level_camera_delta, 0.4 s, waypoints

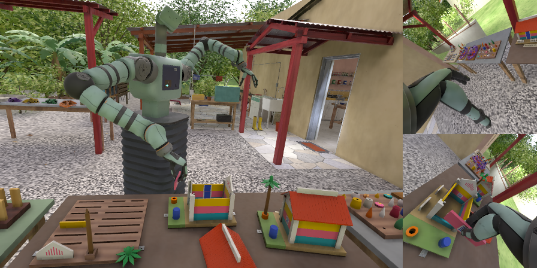R -68 395 736, -1 100 -1, 99 1 -11, 2, tips 13 32 104, 17 46 106, 4 47 105. L 305 49 1383, 0 100 0, -93 0 38, 81, tips 13 10 103, 18 -89 104, 3 -90 105. Base. Camera 1280, 2 27 96, 100 -6 0

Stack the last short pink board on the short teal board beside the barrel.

R552507520502474500498t501512496i499491497m499496499 L501500500500500501500 B500500500
